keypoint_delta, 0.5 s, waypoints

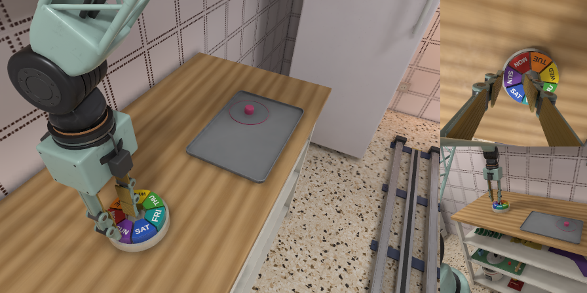R -200 527 336, 0 100 0, 39 0 92, 47. Camera 611, 1 69 72, 100 -1 0

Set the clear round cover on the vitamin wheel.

R600490656535499499468500499
